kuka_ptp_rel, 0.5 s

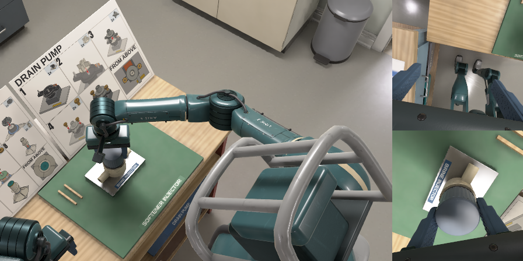R joints 69 18 -73 64 -113 90 91, 565 -120 106, 0 0 -100, 74 67 0, 58. L joints 111 57 -94 117 -73 97 -119, 383 228 322, -1 0 -100, 0 -100 0, 110. Torso joints 430. Base. Camera 59 265 1208, 28 -46 -84, -80 -59 5

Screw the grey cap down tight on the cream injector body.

R: PTP_REL {A1 -2.90, A2 -0.78, A3 5.56, A4 0.27, A5 -4.50, A6 2.58, A7 58.00}
R: GRIP(52.1)
L: PTP_REL {A1 0.03, A2 -0.01, A3 0.01, A4 0.05, A5 0.02, A6 0.01, A7 0.06}
